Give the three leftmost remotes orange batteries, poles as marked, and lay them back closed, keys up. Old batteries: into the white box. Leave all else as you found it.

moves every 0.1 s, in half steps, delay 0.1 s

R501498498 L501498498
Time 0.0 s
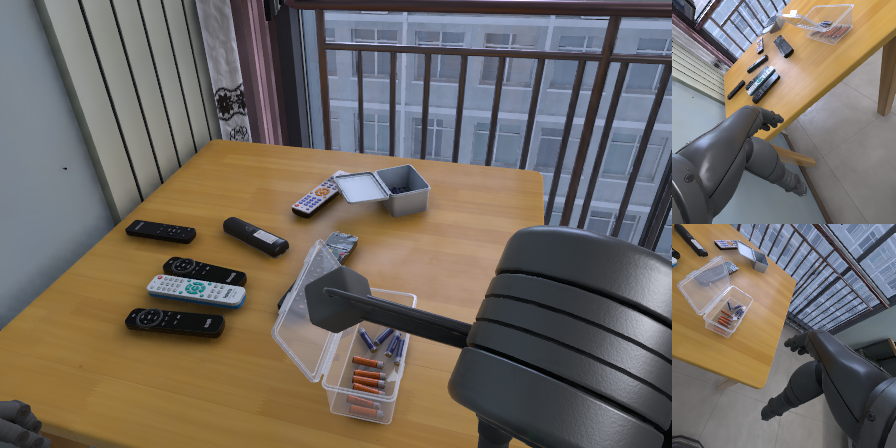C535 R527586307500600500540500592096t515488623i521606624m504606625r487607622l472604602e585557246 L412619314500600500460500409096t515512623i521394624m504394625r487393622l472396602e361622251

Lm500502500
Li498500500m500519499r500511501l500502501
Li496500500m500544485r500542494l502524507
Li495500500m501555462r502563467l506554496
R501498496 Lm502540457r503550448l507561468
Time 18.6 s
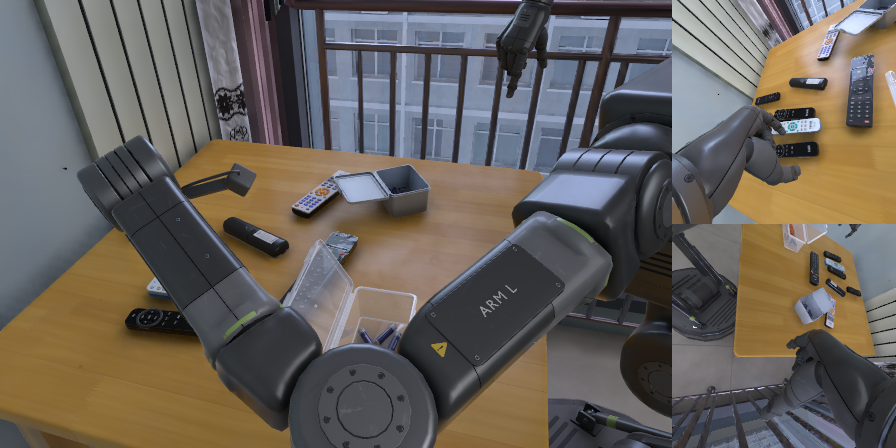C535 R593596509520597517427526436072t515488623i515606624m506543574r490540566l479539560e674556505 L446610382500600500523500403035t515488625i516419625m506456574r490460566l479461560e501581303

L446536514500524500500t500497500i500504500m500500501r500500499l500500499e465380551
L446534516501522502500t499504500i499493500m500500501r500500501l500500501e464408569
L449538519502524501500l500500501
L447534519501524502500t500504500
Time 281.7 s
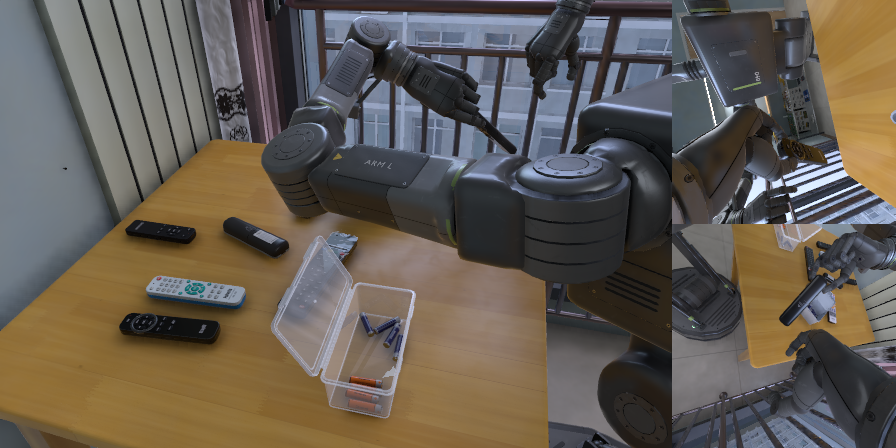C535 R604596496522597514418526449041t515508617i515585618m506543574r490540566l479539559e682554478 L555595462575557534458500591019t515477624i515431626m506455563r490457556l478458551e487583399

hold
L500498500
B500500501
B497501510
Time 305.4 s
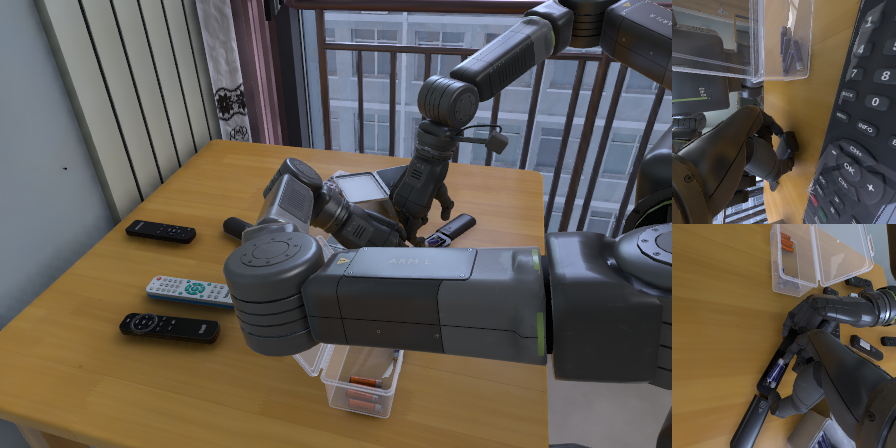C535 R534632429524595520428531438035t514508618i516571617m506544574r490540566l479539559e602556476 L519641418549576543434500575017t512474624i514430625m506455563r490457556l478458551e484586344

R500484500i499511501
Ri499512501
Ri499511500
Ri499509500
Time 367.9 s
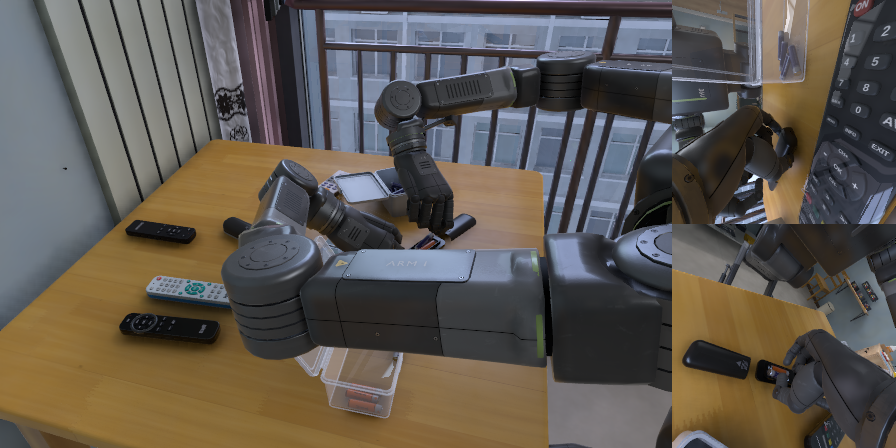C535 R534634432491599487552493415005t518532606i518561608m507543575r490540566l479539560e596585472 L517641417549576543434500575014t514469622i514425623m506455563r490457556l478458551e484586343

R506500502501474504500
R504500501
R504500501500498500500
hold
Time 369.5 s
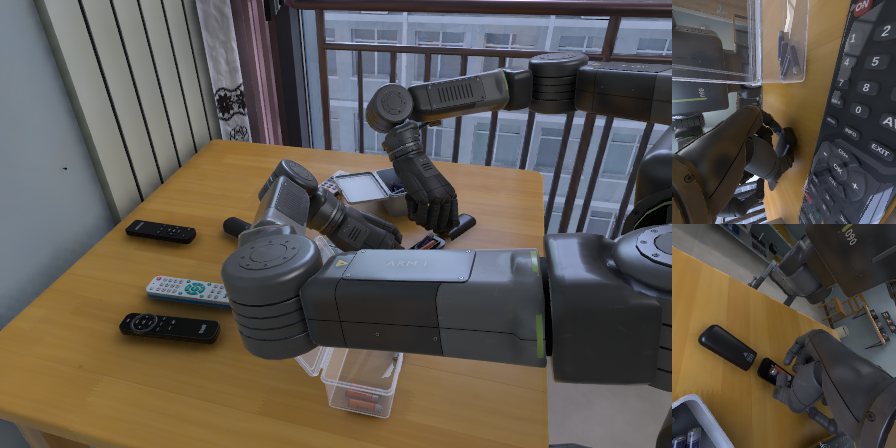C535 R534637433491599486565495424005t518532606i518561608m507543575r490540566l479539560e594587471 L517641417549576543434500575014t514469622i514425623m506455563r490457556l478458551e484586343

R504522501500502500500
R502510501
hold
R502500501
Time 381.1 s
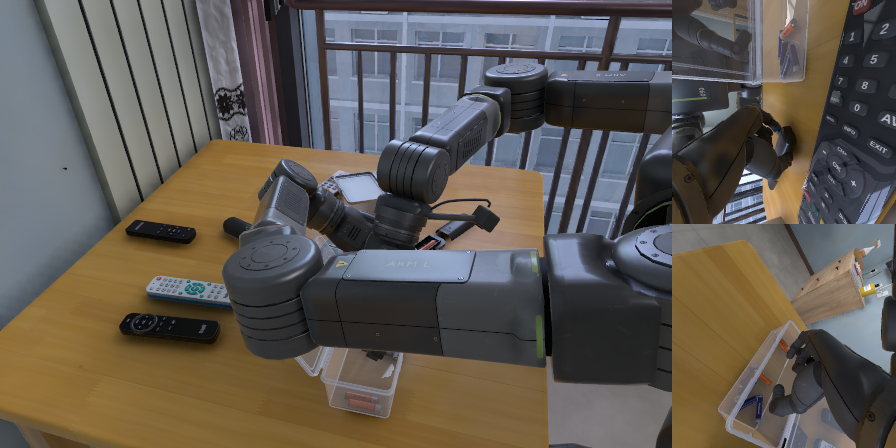C535 R508630370478596514478509403024t516519607i516572608m506544575r490541566l479539560e569581448 L517641417549576543434500575013t513467622i514423623m506455563r490457556l478458551e484586344

Rt501511499i501489500
Ri501495500
Ri501496500
Rt500503500i500499500
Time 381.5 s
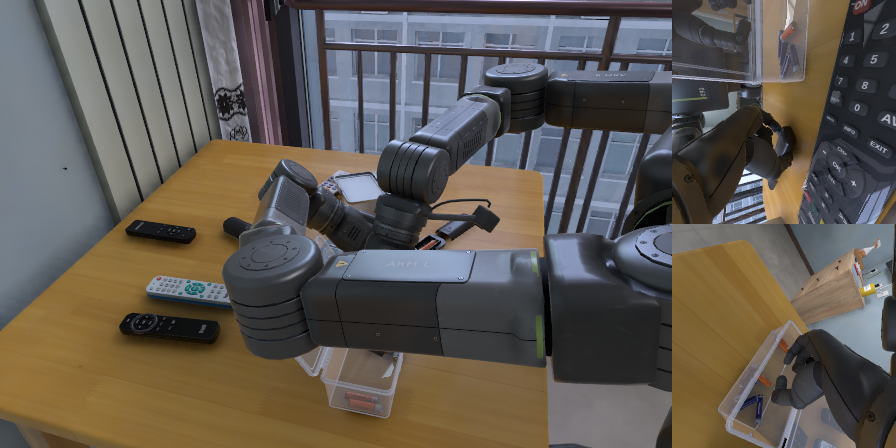C535 R508630370477596514478509403009t517529607i518564608m506544574r490541566l479539560e569581448 L517641417549576543434500575013t513467622i514423623m506455563r490457556l478458551e484586344

Rt500496499i501496498m500500499r500500499l500500499
Rt500498500i500499500m500500499r500499500l501500500
Rt500501500m500500501
R501498498498500499500t500503500i500499500m500500499l500500499
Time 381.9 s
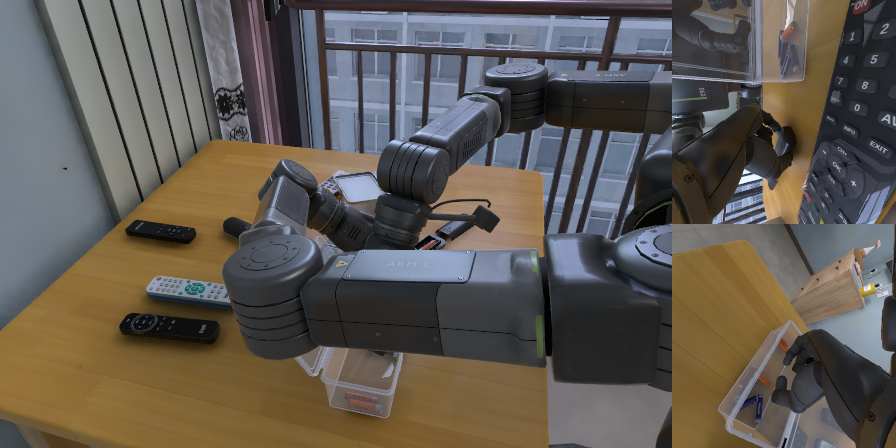C535 R508630370477596514478509403009t517528606i518561607m506544574r490540565l479539560e569581448 L517641417549576543434500575013t513467622i514423623m506455563r490457556l478458551e484586344

R499500498497500497500t500502500i499500500m500500501l500501500
R499500496497500497500i500499500l500501500
R501498496497500495500t500502500i500501500m500500501l500500501
R501498496495500495500
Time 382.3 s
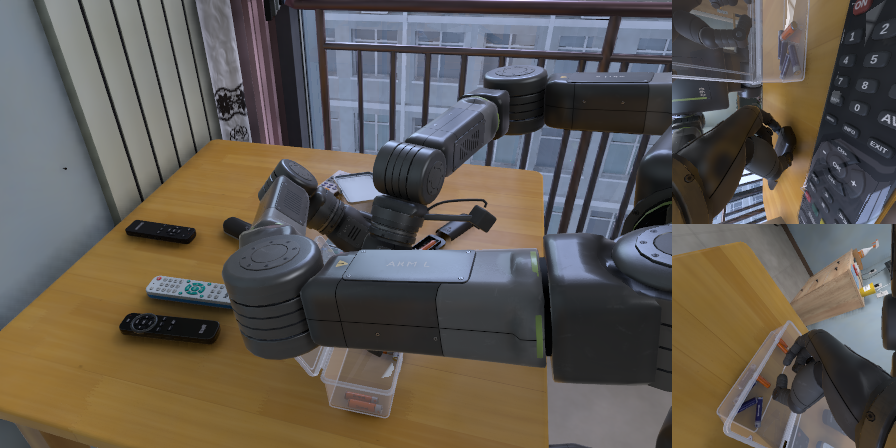C535 R507630370480597512478508403006t517531606i518561608m506543574r490540566l479540560e568582448 L517641417549576543434500575013t513467622i514423623m506455563r490457556l478458551e484586344

R499498498
R499498498497502497500
R501498496497500497500 Lt508461478i512557471
R501498496497500495500
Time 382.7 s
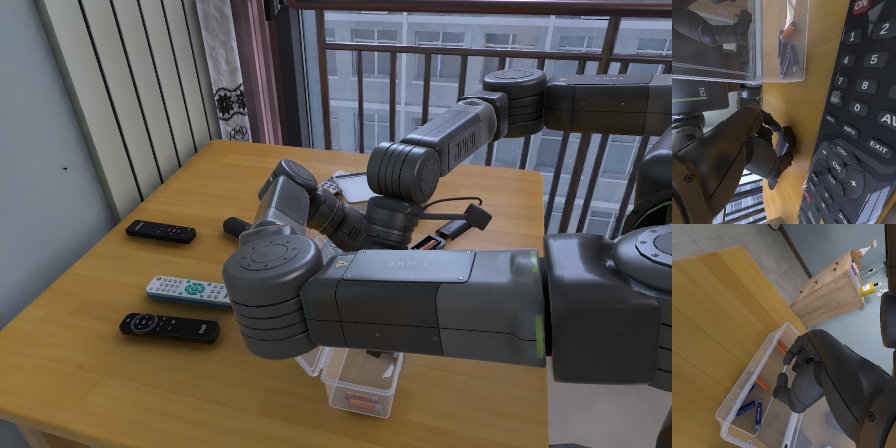C535 R507630369482598510478506403005t517533606i518562608m506543575r490540566l478539560e568583447 L517641417549576543434500575013t513467622i514423623m506455563r490457556l478458551e484586344

R501498496497500497500
R499498498497500497500
R501498498497500497500
R501498496497500495500
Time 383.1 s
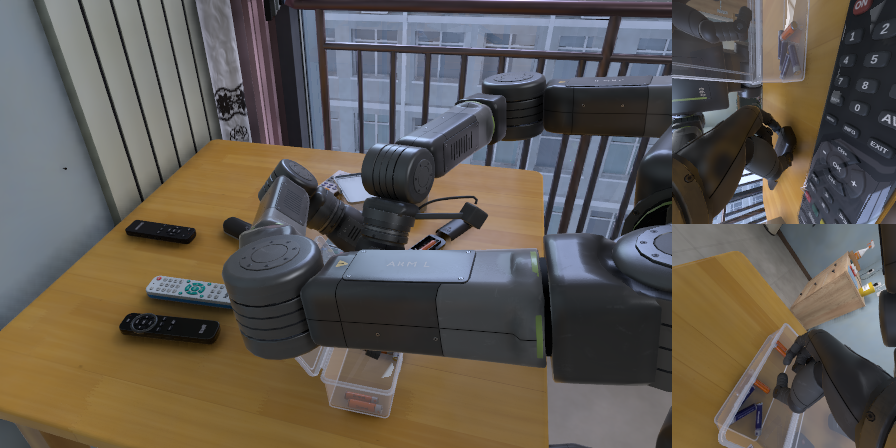C535 R506630368485599508478505402005t517533606i518562608m506543575r490540566l478539560e568584446 L517641417549576543434500575013t513467622i514423623m506455563r490457556l478458551e484586344

R499498496497500495500
R499500498495500496500
R501500498495502496500
R501498498497502497500
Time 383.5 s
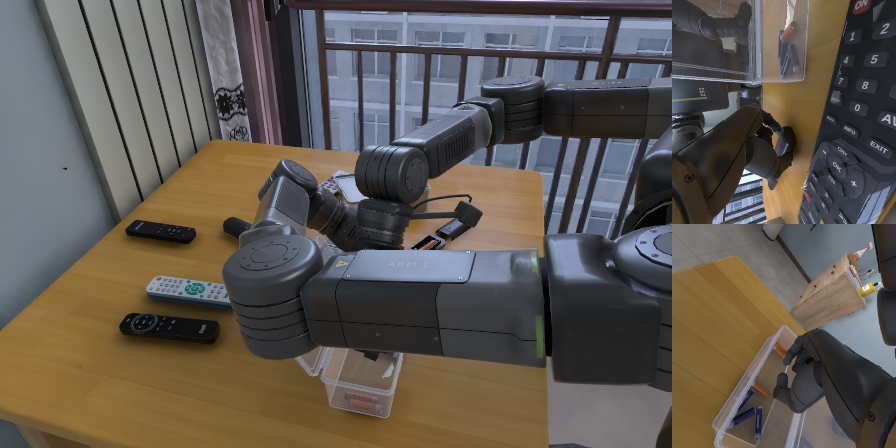C535 R506630367488599505478502402005t517533606i518562608m506543575r490540566l478539560e567585445 L517641417549576543434500575013t513467622i514423623m506455563r490457556l478458551e484586344

R499496496497500495500e495496495
R499498496
R499498498497500497500
R501498498497500497500
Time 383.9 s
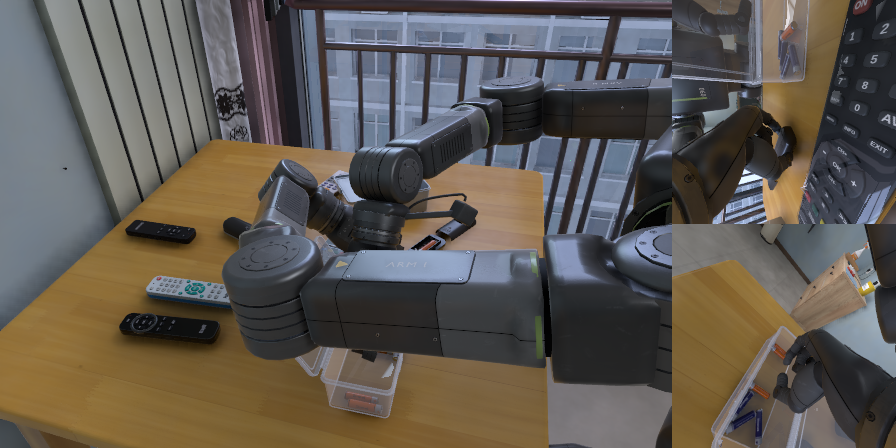C535 R506630367491600503478501402005t517533606i518562608m506543575r490540566l478539560e567585444 L517641417549576543434500575013t513467622i514423623m506455563r490457556l478458551e484586344

R501498498497500497500
R501498498499500498500
hold
hold
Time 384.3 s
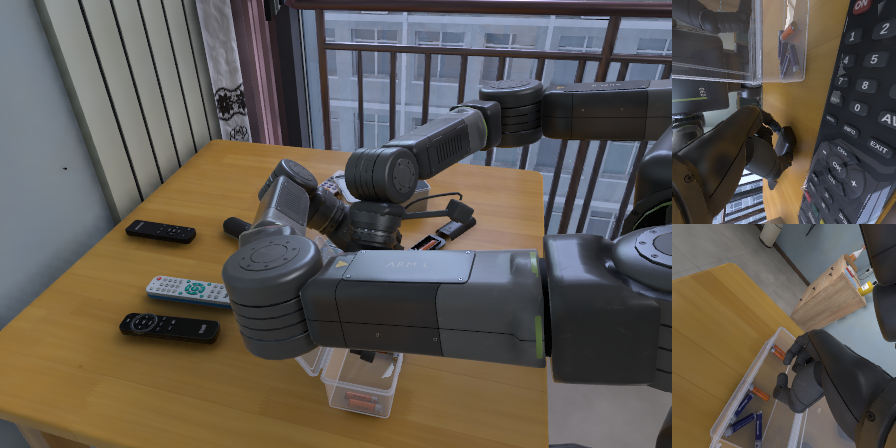C535 R505630366493600502478500402005t517533606i518562608m506543575r490540566l478539560e566586444 L517641417549576543434500575013t513467622i514423623m506455563r490457556l478458551e484586344

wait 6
R507500519513500506500t500496500i499504500
R511502536525500509500t499490500i498509500
R512504547532498511500t499488502i498510500
R513504545533498509500t499492501i499507500
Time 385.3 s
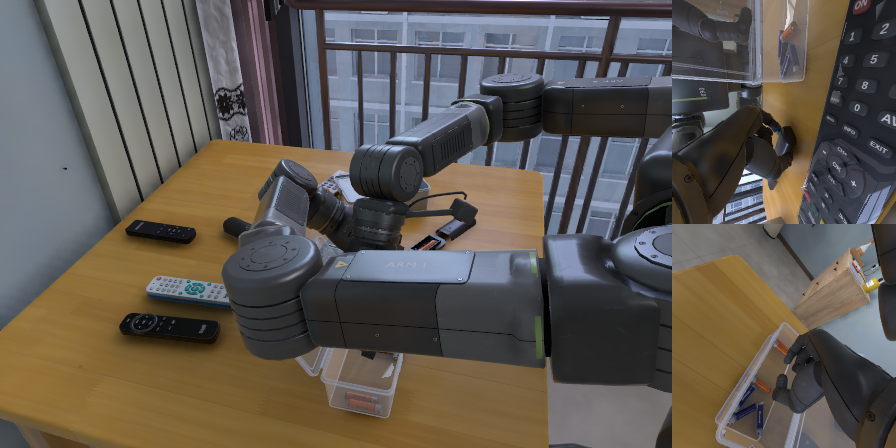C535 R506631370490599510478507403011t517529606i517566608m506543575r490540566l478539560e567583445 L517641417549576543434500575013t513467622i514423623m506455563r490457556l478458551e484586344

R512504547533496509500t500497500
R513504545530496510500t500499499
R511510534525496509500
R509514521515498504500
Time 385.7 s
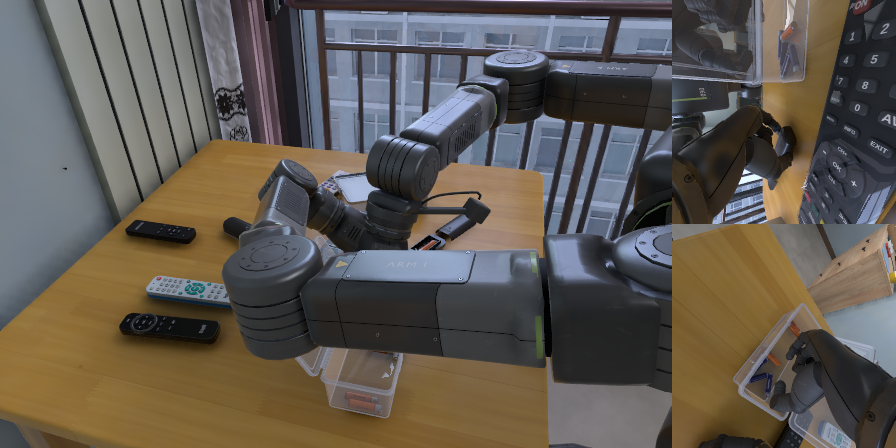C535 R508632380483593531479528406022t517521607i516573608m506543575r490540566l478539560e568576448 L517641417549576543434500575013t513467622i514423623m506455563r490457556l478458551e484586344

R504520509508498502500e501520498
R501524502e503534497
R504526501e501530496
R503526503e502522499
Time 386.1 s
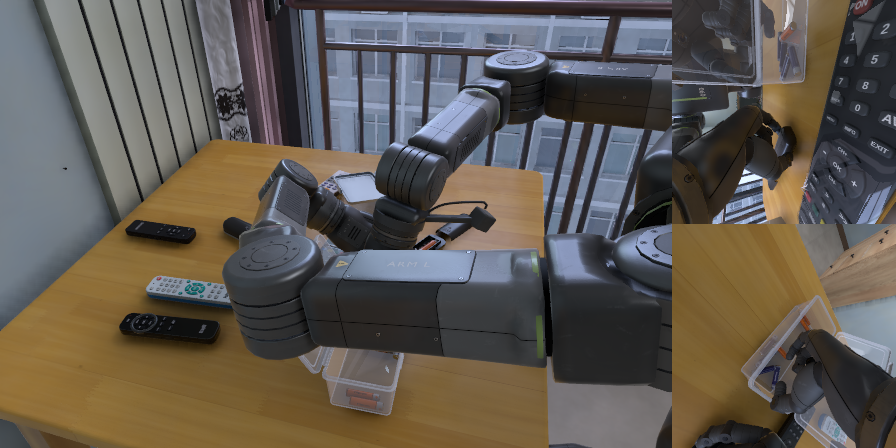C535 R508635383480590538479534408023t515520606i516573608m506543575r490540566l478539560e568578448 L517641417549576543434500575013t513467622i514423623m506455563r490457556l478458551e484586344

R501518498e501522498
R500512494e498524493
R499508489e497526489
R497502487e495522486
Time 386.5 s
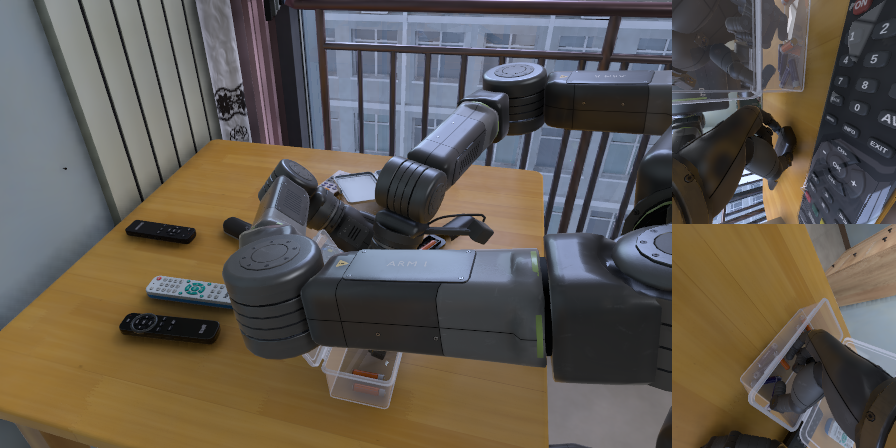C535 R509640383480590538479534408023t516520606i516573608m506543575r490540566l478539560e568582447 L517641417549576543434500575013t513467622i514423623m506455563r490457556l478458551e484586344

R498498485
R498498485
R497498487
R498498485
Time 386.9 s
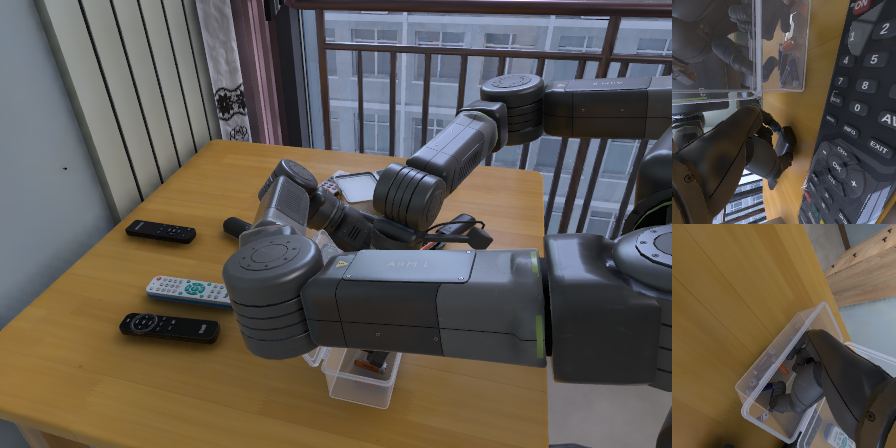C535 R508640380480590538479534408023t516520606i516573608m506543575r490540566l478539560e567585445 L517641417549576543434500575013t513467622i514423623m506455563r490457556l478458551e484586344

R499498487
R499498489
R500498492
R500496492
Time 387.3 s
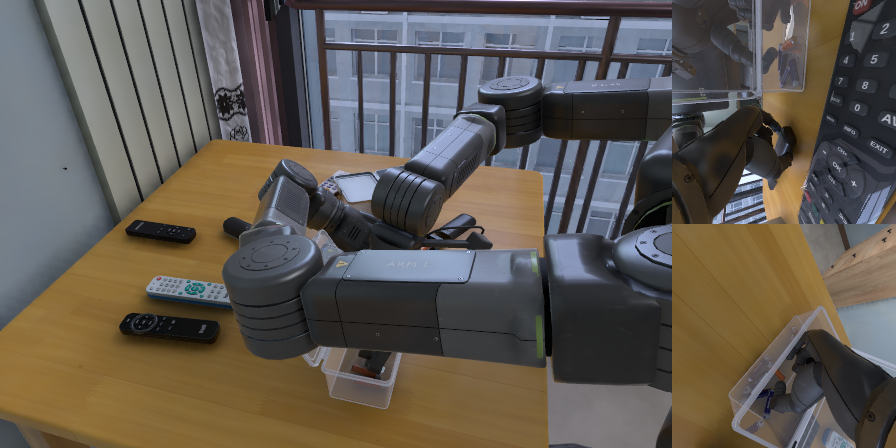C535 R507640377480590538479534408023t516520606i517573608m506543575r490540566l478539560e566585443 L517641417549576543434500575013t513467622i514423623m506455563r490457556l478458551e484586344

R501484498
R501472502t500503500i500497500
R502462501496502499500t501509500i501492500
R502460494492502498500i501496500
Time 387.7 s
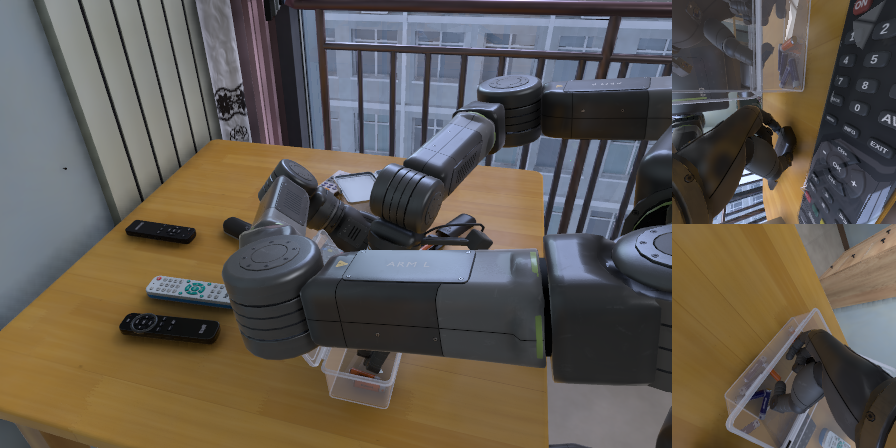C535 R507637377480591538479534408020t516522607i517571608m506543575r490540566l478539560e565583442 L517641417549576543434500575013t513467622i514423623m506455563r490457556l478458551e484586344

R501470490485502496500t500502499i500498499m500500498r500501499l500500498
R498484485479502492500t500497500i500498500m500500499r500501500l501500500
R497492481475504491500t500501500i500495500m500500501e503508503
R498492479475504493500m500500501r500500501l500500501e501498502
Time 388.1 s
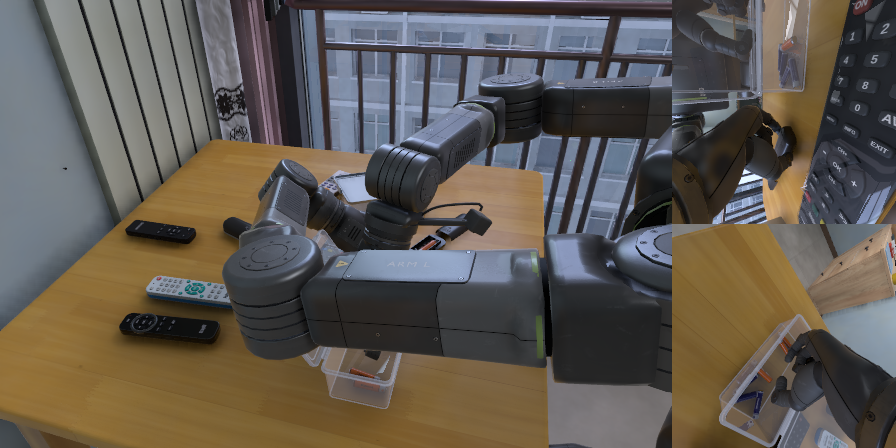C535 R506632374485595527479524405014t517526606i517566608m506543573r490540565l479539559e566584443 L517641417549576543434500575013t513467622i514423623m506455563r490457556l478458551e484586344

R499492481475502493500t500504500i500496500e503502505
R499494481475502493500t500504500e503506503
R499494481475502491500e501506502
R499492481477500494500t500499500i500499500e502510499
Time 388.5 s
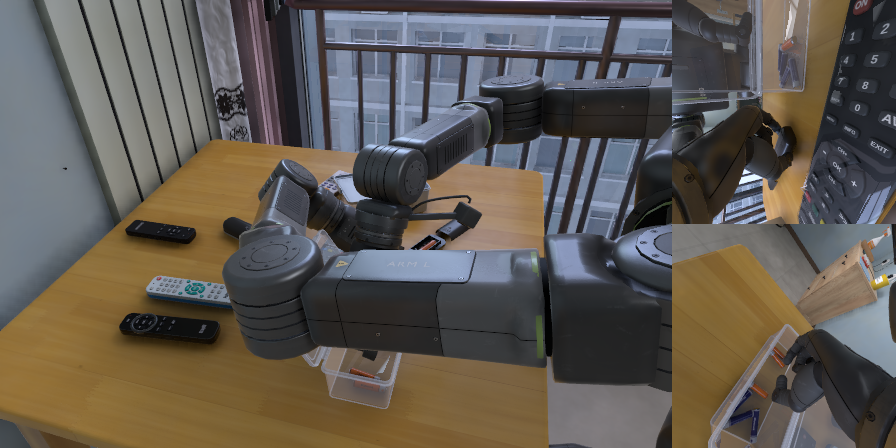C535 R506631369490599512478510403008t517530607i518562608m506543574r490540566l478539560e566584444 L517641417549576543434500575013t513467622i514423623m506455563r490457556l478458551e484586344

R499496487485500496500t501501499i501496499m500500499r500500499l500500499e502512499
Rt501500500i500499500m500501500r499500500
Rt500501499i500499499r500500499
Rt500501500i500502500m500500501r500500501l501500500
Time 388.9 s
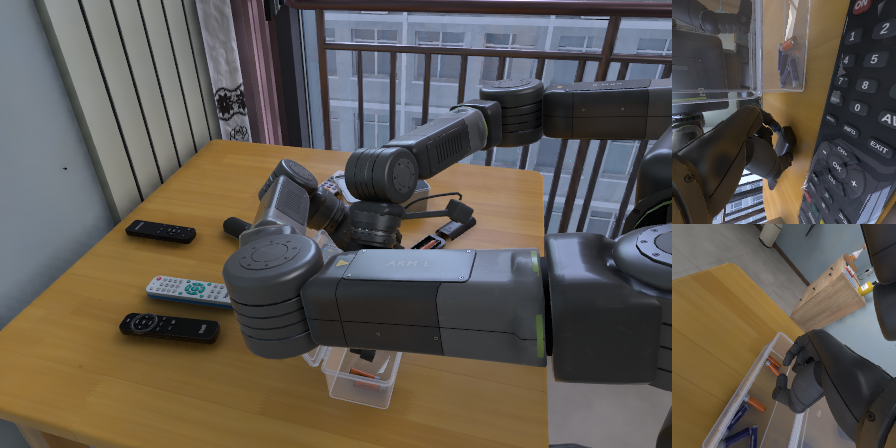C535 R505631366493600501478500402005t518531606i518560607m506543574r490540566l478539559e567586444 L517641417549576543434500575013t513467622i514423623m506455563r490457556l478458551e484586344

hold
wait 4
R505508518504502516500t500494500i499506500
R509518534507504529500t499488501i498511500
R513520535506504531500t498485502i498515500
